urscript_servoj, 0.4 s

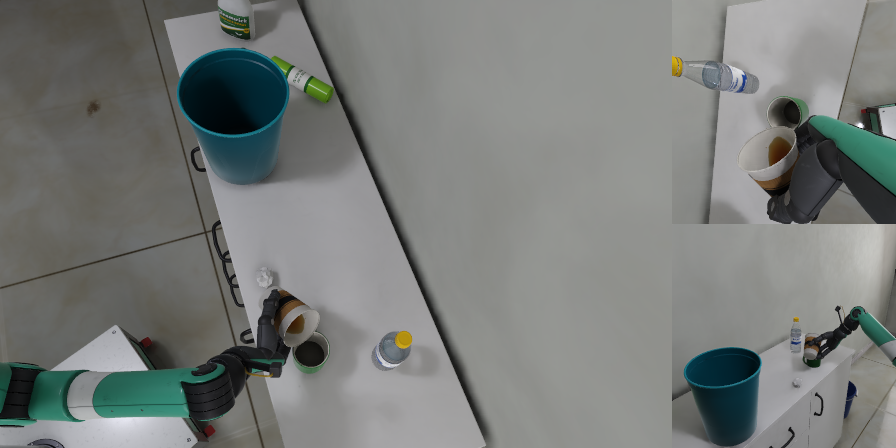R joints 41 3 110 34 -90 97, 587 -207 144, 77 58 -27, 1 -43 -90, 62, tips 22 15 153, 30 99 155, 6 97 154. Camera 434 -419 1161, 33 26 -91, 75 -65 9
servoj([0.7171, 0.0585, 1.9266, 0.5923, -1.5755, 1.6904])
rq_move(121)
set_thumb([0.022, 0.015, 0.153])
set_index([0.030, 0.099, 0.155])
set_middle([0.006, 0.097, 0.154])

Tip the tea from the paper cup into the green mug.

servoj([0.7418, 0.0771, 1.8982, 0.6529, -1.6076, 1.7132])
rq_move(152)
set_thumb([0.022, 0.017, 0.153])
set_index([0.030, 0.098, 0.155])
set_middle([0.006, 0.096, 0.154])
